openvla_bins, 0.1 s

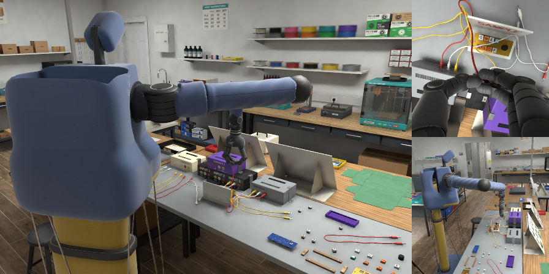R 163 153 1825, 1 95 30, -87 -14 47, 0, tips 0 -9 159, 15 6 161, -15 3 160. Base. Camera 890, -1 -95 -30

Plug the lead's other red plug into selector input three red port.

131 131 113 127 148 134 0 128 128 128 128 128 128 128 128 128 128 128 128
